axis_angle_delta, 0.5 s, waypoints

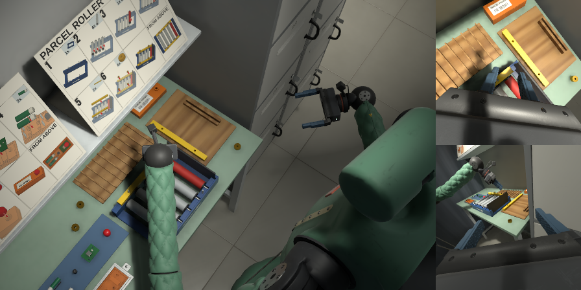R 422 -386 197, 64 75 -19, 76 -65 -2, 110. L 702 26 128, 39 -37 -84, -70 -72 0, 42. Base. Camera 129 505 1742, 25 -35 -90, -75 -66 5

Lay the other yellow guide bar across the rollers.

right position: 0.0 -0.1 0.0; rotation: 1.00 0.03 0.09 0.1
left position: -0.2 -7.0 -0.1; rotation: 0.10 0.18 0.98 34.7
base: 0.0 0.0 0.0
